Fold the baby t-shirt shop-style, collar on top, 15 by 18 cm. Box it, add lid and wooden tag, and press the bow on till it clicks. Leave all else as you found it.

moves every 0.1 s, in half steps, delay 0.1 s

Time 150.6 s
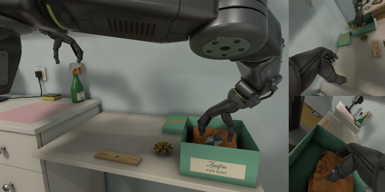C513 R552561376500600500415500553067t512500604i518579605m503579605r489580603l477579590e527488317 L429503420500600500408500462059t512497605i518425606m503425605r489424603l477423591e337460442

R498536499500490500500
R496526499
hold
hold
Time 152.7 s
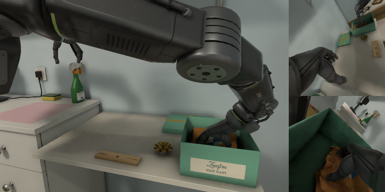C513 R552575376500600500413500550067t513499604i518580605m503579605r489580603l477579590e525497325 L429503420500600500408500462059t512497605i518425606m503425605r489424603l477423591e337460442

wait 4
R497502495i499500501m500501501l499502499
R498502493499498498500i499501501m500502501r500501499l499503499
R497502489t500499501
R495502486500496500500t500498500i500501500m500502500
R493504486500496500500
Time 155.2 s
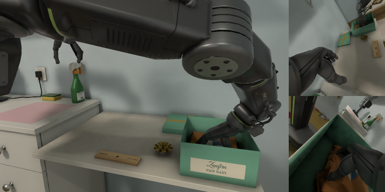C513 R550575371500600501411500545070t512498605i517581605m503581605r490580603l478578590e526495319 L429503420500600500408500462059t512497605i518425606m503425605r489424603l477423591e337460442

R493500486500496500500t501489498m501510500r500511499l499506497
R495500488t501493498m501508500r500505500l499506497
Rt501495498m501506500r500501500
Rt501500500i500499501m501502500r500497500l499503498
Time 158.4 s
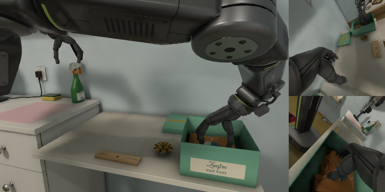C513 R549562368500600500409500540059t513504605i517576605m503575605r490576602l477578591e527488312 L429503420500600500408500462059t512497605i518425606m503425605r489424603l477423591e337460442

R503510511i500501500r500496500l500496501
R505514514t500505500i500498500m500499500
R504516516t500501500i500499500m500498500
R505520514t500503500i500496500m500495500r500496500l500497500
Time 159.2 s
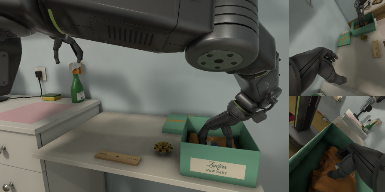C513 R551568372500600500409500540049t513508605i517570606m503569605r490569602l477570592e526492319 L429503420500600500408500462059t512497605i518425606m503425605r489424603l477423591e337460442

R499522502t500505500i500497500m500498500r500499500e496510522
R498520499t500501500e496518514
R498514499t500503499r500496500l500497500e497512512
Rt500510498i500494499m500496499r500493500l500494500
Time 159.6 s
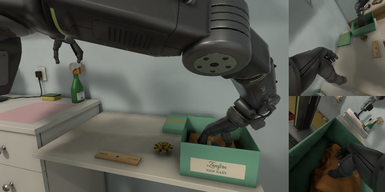C513 R551573372500600500409500540043t513511605i517568605m503567605r490568602l477569592e526494322 L429503420500600500408500462059t512497605i518425606m503425605r489424603l477423591e337460442

Rt501517497i500490499m500494499l500494500
Rt501512498i500492499r500495500l500495500
Rt500505500m500496500r500495500l500495500
Rt500499501r500497500
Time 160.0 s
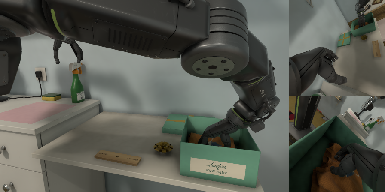C513 R551574373500600500409500540023t513524603i517559605m503562605r490561602l477563592e526495322 L429503420500600500408500462059t512497605i518425606m503425605r489424603l477423591e337460442

Rt499495501i500502500m500501500r500501500l500501500
Rt499492502i500505501m500503501r500505500l500505500
Rt499492501i500506501m500504501r500506500l500506500
Rt500494501
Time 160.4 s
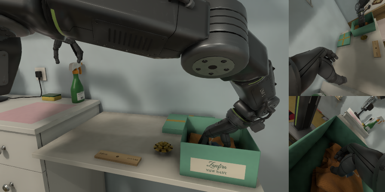C513 R551574373500600500409500540027t513521604i517560605m503561605r490560602l477562592e526495322 L429503420500600500408500462059t512497605i518425606m503425605r489424603l477423591e337460442

hold
hold
hold
Rt500505500i500498500m500498500r500495500l500496500
Rt501512498i500495499m500497499r500494500l500494500
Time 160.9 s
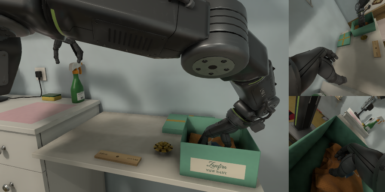C513 R551574373500600500409500540036t513515605i517564605m503564606r490564602l477566592e526495322 L429503420500600500408500462059t512497605i518425606m503425605r489424603l477423591e337460442

Rt501518496i500491499m500495499r500494500
Ri500492499m500495499r500496500l500496500
Rt501512497i500493499m500495499r500497500l500497500
Ri500495499m500495499r500496500l500496500
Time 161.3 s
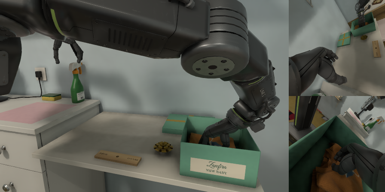C513 R551574373500600500409500540013t514532601i517555604m503559605r490558602l477559592e526495322 L429503420500600500408500462059t512497605i518425606m503425605r489424603l477423591e337460442

Rt500506499i500495499m500496499r500496500l500496500
Rt500504499i500496499m500496500r500496500l500496500
Rt500504499i500496500m500496500r500496500l500496500
Rt500504499i500497500
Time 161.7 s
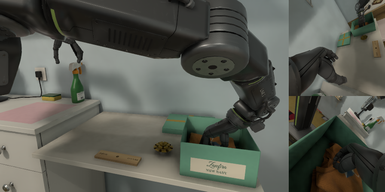C513 R551574373500600500409500540000t514538600i517549603m503553604r490553602l477554592e526495322 L429503420500600500408500462059t512497605i518425606m503425605r489424603l477423591e337460442

Rt500504499i500497500m500497500r500497500l500497500
Rt500504499i500496499m500497500r500497500l500497500
Rt500504499m500497500r500497500
Rt500505498i500495498m500497499r500497500l500498500
Rm500497499l500498500
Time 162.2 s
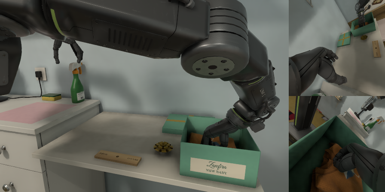C513 R551574373500600500409500540000t514541600i518548604m503549604r490548602l477550592e526495322 L429503420500600500408500462059t512497605i518425606m503425605r489424603l477423591e337460442

Rt501505498i500494498r500498500l500498500
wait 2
Rt501505498r500499500l500499500
hold
Rm500499500
Rt501505498
hold
Ri499494498m500498500r500499500
hold
Rt500501500i499496499m501500500r500501500l500501500
R498500499t500492503i500501501m500504501r500505500l499504500
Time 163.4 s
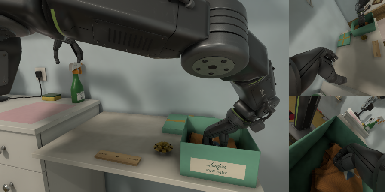C513 R551574373500600500409500540000t514541600i518548604m503546604r490545602l477547592e526495322 L429503420500600500408500462059t512497605i518425606m503425605r489424603l477423591e337460442

Rt499484504i500506501m500508501r500508500l499507500
Rt499484503i500506501r500508500l500508500
Rm500505501
hold
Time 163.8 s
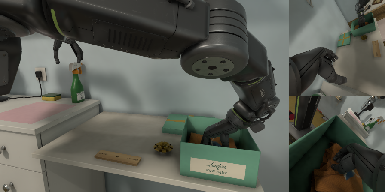C513 R551574373500600500409500540013t513527604i518553605m503553605r490553602l477555592e526495323 L429503420500600500408500462059t512497605i518425606m503425605r489424603l477423591e337460442

Ri500501500
Rt500497500i500502500m500502500r500502500l500502500
Rt500496500i500504500m500504500r500504500l500504500
Ri500504500
hold
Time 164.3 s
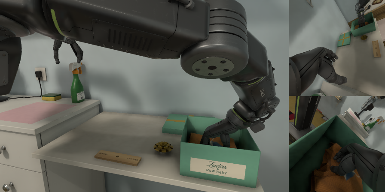C513 R551574373500600500409500540020t512523604i518556605m503556605r490556602l477558592e525495323 L429503420500600500408500462059t512497605i518425606m503425605r489424603l477423591e337460442

Rt500497501i500502500m500502500r500503500l500502500
Rt500494501i500504500m500505500r500505500l500505500
Rt500493500i500504500
Rt501494500
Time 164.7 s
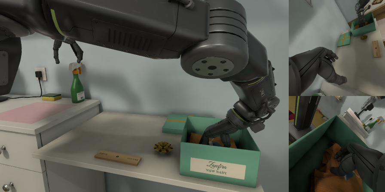C513 R551574373500600500409500540029t512518605i518560605m503560605r490561602l477563592e525495323 L429503420500600500408500462059t512497605i518425606m503425605r489424603l477423591e337460442

hold
Rt501497500
Rt500495500i500503500m500502500r500503500l500502500
Rt500494500i500504500m500504500r500504500l500504500
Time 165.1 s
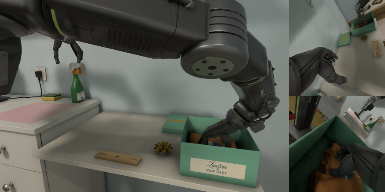C513 R551574373500600500409500540036t513514604i518562605m503563605r490563602l477565592e525495323 L429503420500600500408500462059t512497605i518425606m503425605r489424603l477423591e337460442

Rt500494500
hold
Rt500496500i500503500m500503500r500503500l500503500
Ri500505500m500505500r500505500l500504500
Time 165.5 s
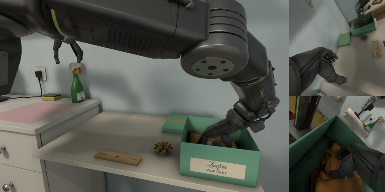C513 R551574373500600500409500540046t513508604i518566605m503567605r490567602l477569592e525495323 L429503420500600500408500462059t512497605i518425606m503425605r489424603l477423591e337460442

Rt500499500i500504500m500504500
hold
Rt500499500i500503500m500503500r500503500l500502500
Rt500497500i500504500m500504500r500504500l500504499
Rl500503499
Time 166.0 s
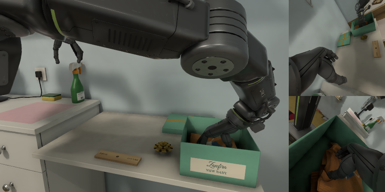C513 R551574373500600500409500540051t513507605i518571605m503571605r490572602l477574592e525495323 L429503420500600500408500462059t512497605i518425606m503425605r489424603l477423591e337460442

hold
Rt500497500i500502500m500502500r500502500l500502499
Rt500497500i500503500m500503500r500503500l499504499
Rr500502500
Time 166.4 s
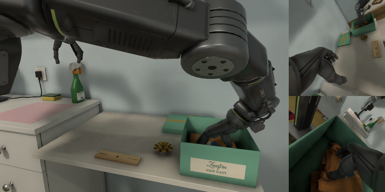C513 R551574373500600500409500540057t513504605i518574605m503574605r490575602l478574592e525495323 L429503420500600500408500462059t512497605i518425606m503425605r489424603l477423591e337460442

hold
hold
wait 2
R497486497500502500500
R497472497500504500500
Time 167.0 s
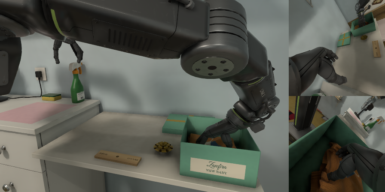C513 R551574373500600500409500540060t513503605i518576605m503576605r490577602l477578591e525495323 L429503420500600500408500462059t512497605i518425606m503425605r489424603l477423591e337460442

R498460499500508500500
R498456499500510500500
R496462499500514500500
R496468499500520500500r500498500l500498501
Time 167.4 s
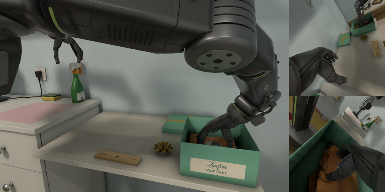C513 R551569372500600500410500544061t513503605i518576605m503576605r490577602l477578591e526492319 L429503420500600500408500462059t512497605i518425606m503425605r489424603l477423591e337460442

R496474499500524500500t500506500i500498500m500498500r500494500l500495501
R498476499498528499500t500502500r500498500l500498501
R498476499498530499500t500504500r500496500l500497500
R496478499498532499500t500509500i500495500m500497500r500496500l500497500
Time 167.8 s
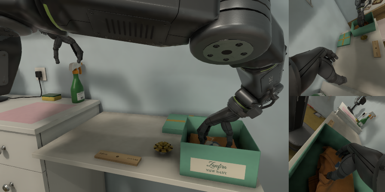C513 R551564372501600500417501555057t513506605i518575605m503575605r490573602l477574592e527489313 L429503420500600500408500462059t512497605i518425606m503425605r489424603l477423591e337460442

R497480497501532498500t500501500i500499500m500499500r500498500l500498500
R497482497501534498500t500506500i500496500m500497500r500497500l500497500
R496482499501536498500t500497500i500499500r500502500l500502500
R496484499498538499500t500499500i500498500m500497500r499500500l500501500
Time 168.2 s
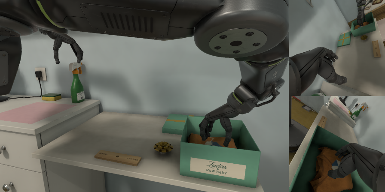C513 R551561372501600499429502570050t513510605i518572605m503573605r490570602l477572592e526486306 L429503420500600500408500462059t512497605i518425606m503425605r489424603l477423591e337460442

R496488499498538499500r500501500l500501500
R496492499498538499500t500501500i500498500m500498500r500499500l500498500
R494494498501538498500t500504500i500498500m500499500
R497496497501538498500t500501500m500498500r500498500
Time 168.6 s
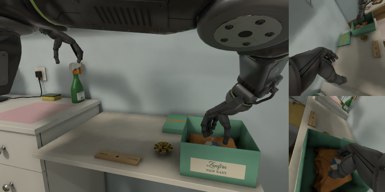C513 R551559372502600497449503586048t513509605i518570605m503570605r490570602l477571592e525484299 L429503420500600500408500462059t512497605i518425606m503425605r489424603l477423591e337460442

R497498497500538500500t500503500i500498500l500499500
R497498497498538499500t500509499i500495500m500496500r500498500l500499500
R497498497498538499500t500502500i500499500m500499500l500499500
R497498497498538499500t500507499i500496500m500497500r500498500l500498500
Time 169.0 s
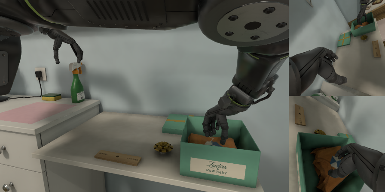C513 R550559372501600496467504594042t513513605i518567605m503568605r490569602l477570592e524483295 L429503420500600500408500462059t512497605i518425606m503425605r489424603l477423591e337460442

R497500497498536499500t500496500i500501500m500499500
R497500497498536499500t500497500i500499500r500498500
R497500497500534500500i500501500l500499500
R497500497500534500500t500499500i500499500m500499500l500499500
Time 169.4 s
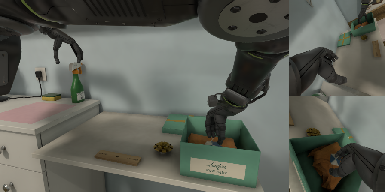C513 R550559371500600494491506599039t513514604i518566605m503566605r490567602l477568592e523482291 L429503420500600500408500462059t512497605i518425606m503425605r489424603l477423591e337460442

R497502497498532499500r500499500
R497502497498530499500r500499500l500499500
R497504497498528499500t500501500m500499500l500499500
R497506495500526500500t499500500r500499500l500499500
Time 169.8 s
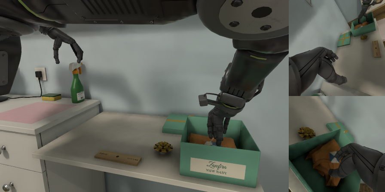C513 R550560371499600493508507599039t513514604i518565606m503565605r490566602l477567592e523482290 L429503420500600500408500462059t512497605i518425606m503425605r489424603l477423591e337460442

R497512495500524500500t500505500i500497500m500498500r500499500l500499500
R497518495500522500500t500501500i500499500m500499500r500499500
R497522497501520498500
R496522499501516498500
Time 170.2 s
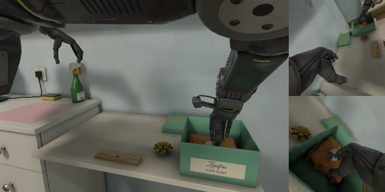C513 R550562370498600493524507597035t513516604i518563606m503563605r490565602l477566592e522482289 L429503420500600500408500462059t512497605i518425606m503425605r489424603l477423591e337460442

R496514499500510500500
hold
R498500499500502500500
hold
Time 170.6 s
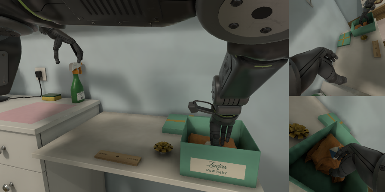C513 R550565370498600493530507595036t513515604i518564606m503564605r490565602l477566592e522483290 L429503420500600500408500462059t512497605i518425606m503425605r489424603l477423591e337460442

hold
hold
R497496503t500498500i500502500m500502500r500502500l500502500
R498494506t500497500i500503500m500503500
R499492510t500495500i500504500m500505500r500504500l500504500
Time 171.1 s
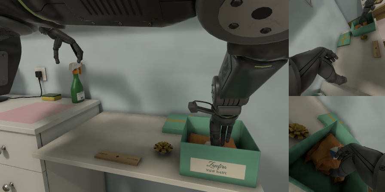C513 R550565371498600494530507595037t513514604i518565606m503564605r490565602l477567592e523483290 L429503420500600500408500462059t512497605i518425606m503425605r489424603l477423591e337460442

R498492514498500499500t500498500i500502500m500502500r500502500l500502500
R498492516t500494500i500506500m500506500r500506500l500504500
R499492518t500498500i500502500m500502500r500502500l500502500
R501492521t500493500i500507500m500507500r500507500l500507499
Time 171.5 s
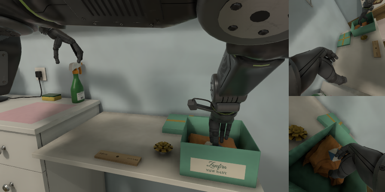C513 R550564373498600493530508595047t512510604i518569606m503570605r490570602l477571592e523483292 L429503420500600500408500462059t512497605i518425606m503425605r489424603l477423591e337460442

R501494521498500499500t500498500i500502500m500502500r500502500l500502500
R500496523t500493500i500507500m500507500r500507500l501503499
R501496525t500498500i500502500m500502500r500502500l500501500
R500498529499500502500t500493500i500507500m500507500r500507500l500506498
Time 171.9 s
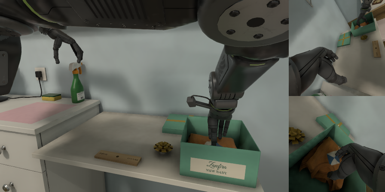C513 R550563377498600492530509595058t512504604i518575606m503575605r490575602l477575591e524484295 L429503420500600500408500462059t512497605i518425606m503425605r489424603l477423591e337460442

R500500531t500497500i500502500m500502500r500502500l499504499
R502504530498500499500t500492500i500507500m500507500r500507500l500506497
R503506528498500499500t500497500i500502500m500503500r500503500l500502499
R502506523t500493500i500507500m500508500r500508500l500506497
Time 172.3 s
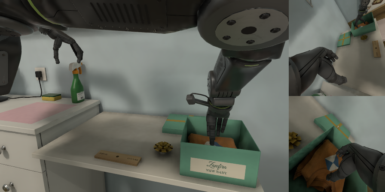C513 R551564382497600491530509595070t512498605i518581606m503580606r489581603l477581590e526485301 L429503420500600500408500462059t512497605i518425606m503425605r489424603l477423591e337460442

R500508516t500492499i500507499m500508500r500507500
R499510510r500507500l499506497
R499514504i500503499l500504498
R499516502
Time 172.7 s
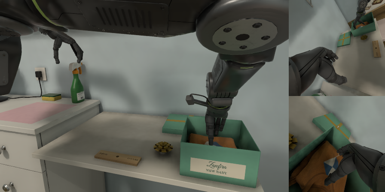C513 R551566385497600491530510595080t512490603i518588605m503589606r489589603l476586587e526486304 L429503420500600500408500462059t512497605i518425606m503425605r489424603l477423591e337460442

R500518500
R498518501
R498518501
R498518499
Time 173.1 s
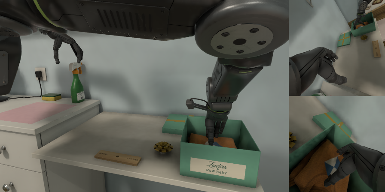C513 R552568385497600491530510595080t512489603i518587605m503589606r489590603l477588586e526487305 L429503420500600500408500462059t512497605i518425606m503425605r489424603l477423591e337460442

R498514499
R498508499
hold
hold
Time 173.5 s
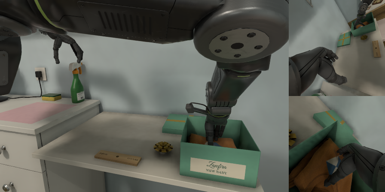C513 R552571385497600491530510595080t512489603i518587605m503589606r489590603l477588586e526488306 L429503420500600500408500462059t512497605i518425606m503425605r489424603l477423591e337460442

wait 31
R497502497
R497504495
R496504493
R496502491
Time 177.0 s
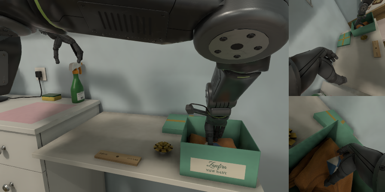C513 R552572385497600491530510595080t512489603i518587605m503589606r489590603l477588586e526488306 L429503420500600500408500462059t512497605i518425606m503425605r489424603l477423591e337460442

R494500490
R493500488
R493500486
R493498486
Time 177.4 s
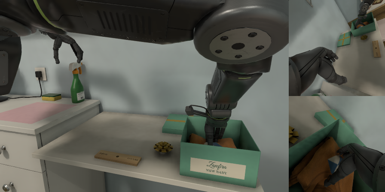C513 R551573383497600491530510595080t512489603i518588605m503589606r489590603l477588586e526488304 L429503420500600500408500462059t512497605i518425606m503425605r489424603l477423591e337460442

R495498488
R494498490
R496498493
hold
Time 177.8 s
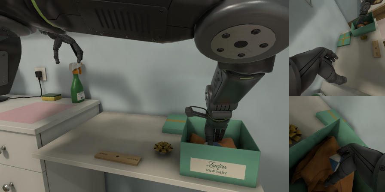C513 R550573382497600491530510595080t512489603i518588605m503590606r489590603l477588586e526488303 L429503420500600500408500462059t512497605i518425606m503425605r489424603l477423591e337460442

hold
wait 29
R498494499
R499490498t500501501i500501500m500499500r500499500
R497484497
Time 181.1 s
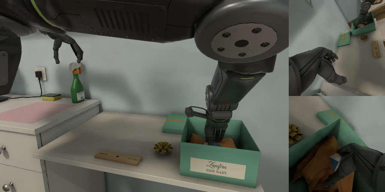C513 R550572381497600491530510595080t512489603i518588605m503590606r489590603l477588586e526487302 L429503420500600500408500462059t512497605i518425606m503425605r489424603l477423591e337460442

R497482497502500499500l500499501
R497480497m500499500
R497482495504500499500t500502501i500499501m500498500r500498500
R498484493504500499500
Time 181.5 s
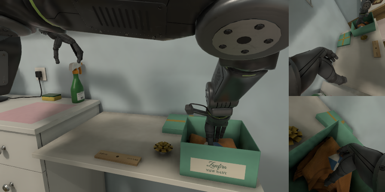C513 R550569381498600492530509595080t512491604i518588604m503588605r489589603l477587586e525486300 L429503420500600500408500462059t512497605i518425606m503425605r489424603l477423591e337460442

R496490491505500497500t500503501i500497501m500498500l500499501
R497494489507500498500t500503501i500499500m500499500r500495499l500496502
R498496485509500498500t500508502i500498501m500498500r500496500l500497502
R499498479509500496500t500503500i500498500m500496500
